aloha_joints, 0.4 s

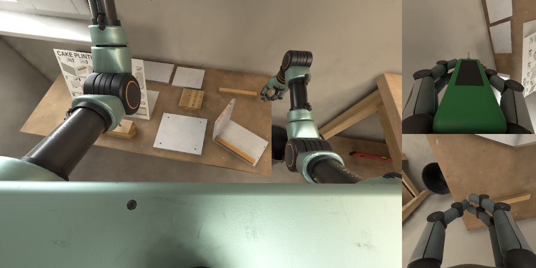R joints 31 10 73 10 -96 -72, 601 -311 148, 12 2 -99, 35 94 6, 0, tips 0 -8 145, 12 8 147, -12 3 146. L joints 61 -5 83 -4 -101 -31, 738 195 532, 68 -2 -73, -61 53 -59, 35, tips 0 26 145, 12 -26 146, -12 -26 146. Torso joints 806. Base. Camera 117 0 785, 42 0 -91, 1 -100 0
[1.064, -0.095, 1.453, -0.069, -1.760, -0.539, 0.28, 0.000, 0.026, 0.145, 0.012, -0.026, 0.146, -0.012, -0.026, 0.146, 0.532, 0.175, 1.268, 0.180, -1.683, -1.264, 0.00, 0.000, -0.008, 0.145, 0.012, 0.008, 0.147, -0.012, 0.003, 0.146, 0.806, 0.000, 0.000, 0.000]

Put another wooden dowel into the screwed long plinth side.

[1.066, -0.096, 1.451, -0.070, -1.762, -0.539, 0.16, 0.000, -0.016, 0.122, 0.012, 0.005, 0.134, -0.012, 0.011, 0.128, 0.221, 0.239, 1.573, 0.276, -1.675, -1.312, 0.00, 0.000, -0.004, 0.143, 0.012, 0.003, 0.145, -0.012, 0.002, 0.146, 0.807, 0.000, 0.000, 0.000]
